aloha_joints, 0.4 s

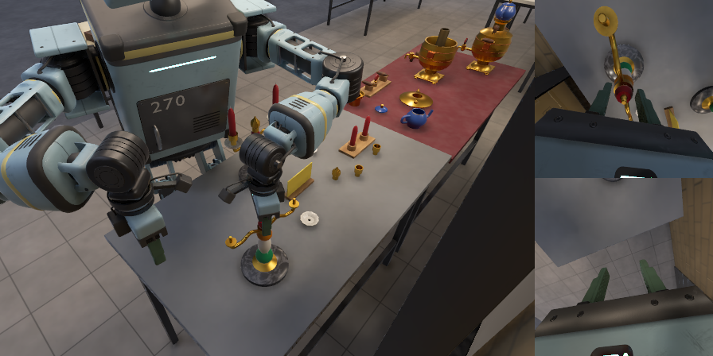R joints 103 43 -75 100 -93 102 -42, 497 -222 1042, 1 -1 -100, 99 14 1, 54. L joints 108 16 -98 89 89 -82 147, 484 30 944, 0 0 -100, -96 28 0, 42. Torso joints 467. Base. Camera 932 -219 1565, -64 37 -68, 50 87 0
[1.880, 0.271, -1.710, 1.556, 1.555, -1.430, 2.571, 0.38, 1.804, 0.743, -1.317, 1.745, -1.616, 1.774, -0.725, 0.49, 0.467, 0.000, 0.000, 0.000]

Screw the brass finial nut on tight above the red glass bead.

[1.894, 0.272, -1.709, 1.561, 1.566, -1.434, 2.572, 0.45, 1.806, 0.743, -1.316, 1.746, -1.615, 1.776, -0.725, 0.49, 0.467, 0.000, 0.000, 0.000]
